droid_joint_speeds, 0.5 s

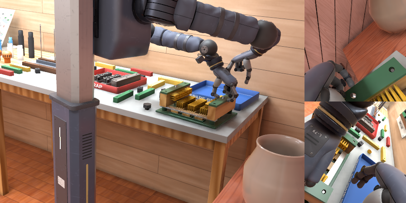R joints 74 41 -83 69 117 -74 -82, 567 -203 153, 0 0 -100, -20 98 0, 59, tips 15 10 125, 24 84 126, 7 84 126, -10 41 66, -21 39 60. L joints 62 -6 -88 73 61 -52 1, 440 -229 86, 0 3 -100, -20 98 3, 20, tips 17 -22 107, 17 -70 108, 7 -45 63, -10 -42 56, -22 -42 51. Torso joints 740. Base. Camera -775 -1063 561, 66 68 -32, 73 -68 6

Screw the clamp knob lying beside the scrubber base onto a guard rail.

[0.00, 0.00, 0.00, 0.00, 0.00, 0.00, 0.00, 0.61, 0.000, 0.017, -0.002, 0.000, -0.010, -0.001, 0.000, -0.010, -0.002, 0.000, 0.000, 0.000, 0.000, 0.000, -0.002, 0.12, 0.04, 0.05, 0.15, 0.05, -0.12, 0.09, 0.67, -0.002, 0.012, 0.002, -0.002, -0.017, 0.000, 0.000, 0.002, 0.019, 0.001, 0.004, 0.016, 0.000, 0.004, 0.011, -0.001, 0.000, 0.000, 0.000]
